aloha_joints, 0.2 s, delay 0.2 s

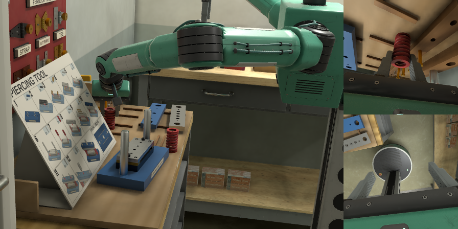R joints 119 51 -86 123 -59 101 -104, 410 -203 341, 0 1 -100, 0 -100 -1, 110. L joints 98 48 -113 94 -66 47 -39, 652 203 72, 14 -48 -87, 96 29 0, 34. Torso joints 614. Base. Camera 253 1670 566, 13 -94 -31, -99 -16 6
[1.710, 0.832, -1.978, 1.632, -1.152, 0.825, -0.686, 0.31, 2.083, 0.894, -1.496, 2.155, -1.037, 1.768, -1.813, 1.00, 0.614, 0.000, 0.000, 0.000]

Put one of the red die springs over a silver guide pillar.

[1.765, 0.849, -1.995, 1.657, -1.126, 0.846, -0.682, 0.00, 2.085, 0.894, -1.495, 2.155, -1.035, 1.769, -1.812, 1.00, 0.613, 0.000, 0.000, 0.000]
